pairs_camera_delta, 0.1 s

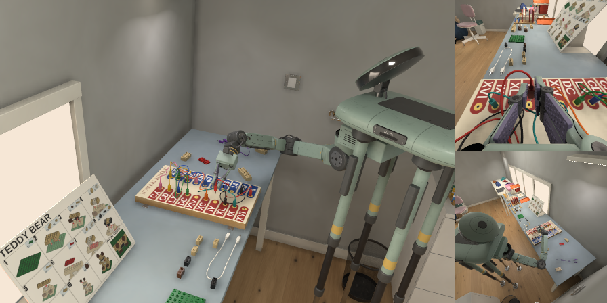R -44 134 1564, -35 79 -51, -93 -25 26, 11. Base. Camera 1749, 7 -88 -47

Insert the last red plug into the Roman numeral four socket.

position x=-1 y=+22 z=+9 rotation rx=-3.4 ry=+2.0 rz=+0.4 grip=-11 | base forward=+0 left=+0 turn_left=+0.0
